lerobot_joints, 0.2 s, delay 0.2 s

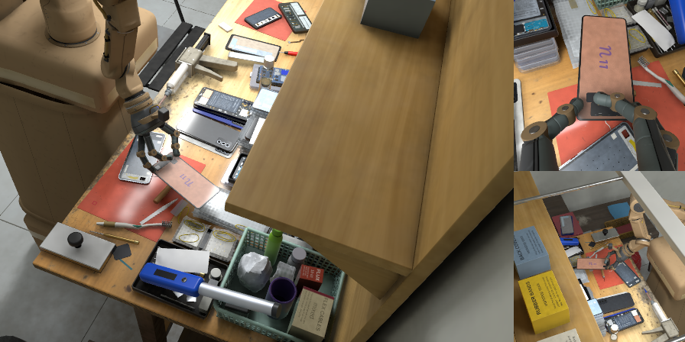R joints 26 62 136 19 -71 102, 360 -143 82, 61 -28 -74, -33 -94 9, 32, tips 0 -25 121, 10 1 116, -10 42 123. Torso joints 486. Camera 685 -727 904, -12 61 -79, 94 33 11
{"j1.pos": 25.9, "j2.pos": 61.5, "j3.pos": 136.2, "j4.pos": 18.8, "j5.pos": -71.0, "j6.pos": 102.0, "grip.pos": 30, "thumb_x.pos": 0.0, "thumb_y.pos": -25.0, "thumb_z.pos": 120.5, "index_x.pos": 9.7, "index_y.pos": 0.7, "index_z.pos": 116.3, "middle_x.pos": -9.7, "middle_y.pos": 42.0, "middle_z.pos": 123.2, "t1.pos": 486.1}

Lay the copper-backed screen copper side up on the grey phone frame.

{"j1.pos": 6.2, "j2.pos": 62.5, "j3.pos": 140.4, "j4.pos": 46.1, "j5.pos": -72.6, "j6.pos": 116.5, "grip.pos": 16, "thumb_x.pos": 0.0, "thumb_y.pos": -3.8, "thumb_z.pos": 112.3, "index_x.pos": 9.7, "index_y.pos": 0.5, "index_z.pos": 116.3, "middle_x.pos": -9.7, "middle_y.pos": 10.3, "middle_z.pos": 117.8, "t1.pos": 486.1}
